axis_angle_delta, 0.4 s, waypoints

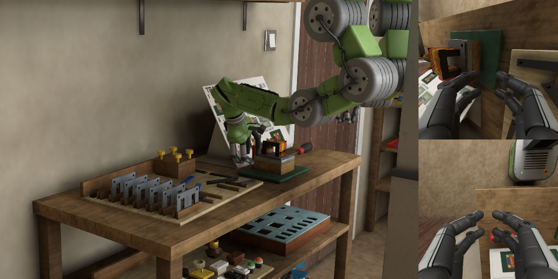R 326 -502 137, 0 0 -100, 1 100 0, 14, tips 18 -15 146, 18 15 146, -18 15 147, -18 -15 147. L 432 -9 78, 1 -54 -84, -4 84 -54, 25, tips 18 20 147, 18 -20 147, -18 -20 147, -18 20 147. Base. Camera -511 1512 536, 57 -79 -22, -81 -59 2

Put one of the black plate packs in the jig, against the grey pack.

right position: 0.0 0.0 0.0; gripper: 1.4; thumb: 0.0 0.0 0.1; index: 0.0 0.0 0.1; middle: 0.0 0.0 0.0; ring: 0.0 0.0 0.0
left position: 2.9 3.2 -0.4; rotation: 0.99 0.07 0.15 22.2; gripper: 2.4; index: 0.0 0.0 0.0; middle: 0.0 0.0 0.1; ring: 0.0 0.0 0.0
base: 0.0 0.0 0.0
